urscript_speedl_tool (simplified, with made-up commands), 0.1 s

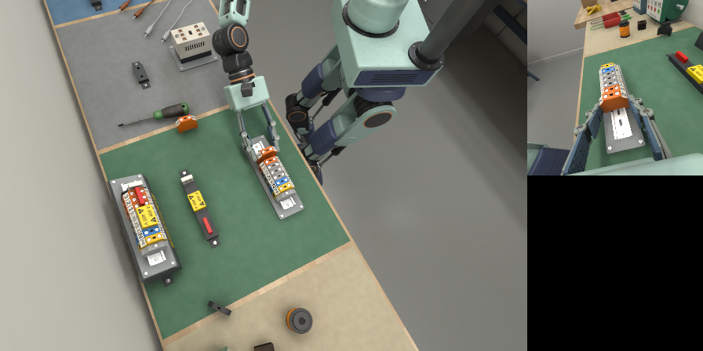R 66 747 395, 34 64 -69, -89 -1 -45, 54. Base. Camera 803, 8 92 39, 100 -9 0

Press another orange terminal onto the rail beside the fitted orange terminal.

speedl(in_tool([-0.001, -0.001, 0.030, 0.05, -0.05, 0.06]), a=5)
rq_move(176)
set_base([0.000, 0.000, 0.00])
